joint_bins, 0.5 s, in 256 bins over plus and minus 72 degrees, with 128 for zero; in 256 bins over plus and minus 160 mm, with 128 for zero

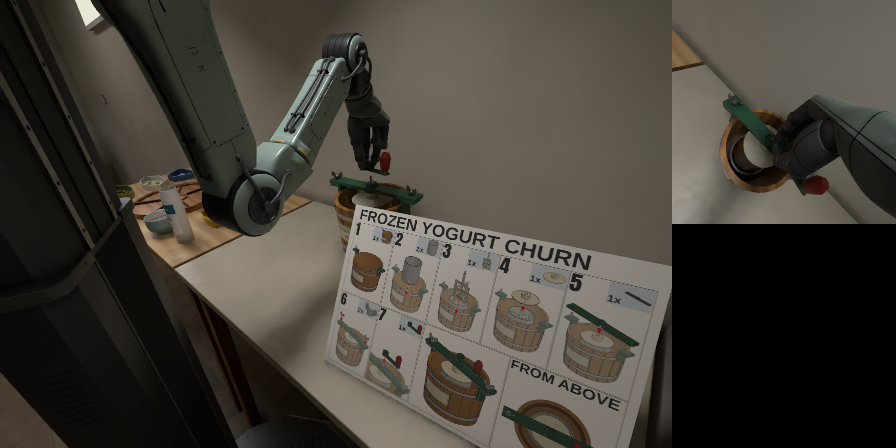R joints -35 2 127 4 -98 -7, 416 280 270, -7 -7 -99, 72 69 -10, 13, tips 19 40 147, 31 73 150, 7 72 149, -13 51 67. Torso joints 816. Base. Camera 154 -448 505, 20 86 -46, 96 -28 -10

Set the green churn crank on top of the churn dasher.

133 132 115 145 138 102 0 128 128 128 128 127 128 128 128 128 128 128 128 128 128 128 128
